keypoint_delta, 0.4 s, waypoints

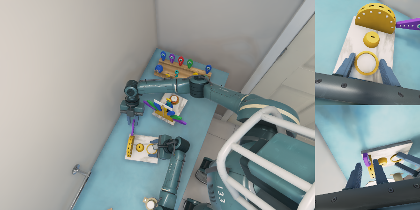R -169 1073 338, -8 86 -51, 99 0 -15, 27. L -75 1131 216, -67 74 7, 11 0 99, 57. Base. Camera 1163, -4 93 37, 100 4 0

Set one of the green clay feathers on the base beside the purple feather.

R507457520463495522460507510 L499507499503503490504503510
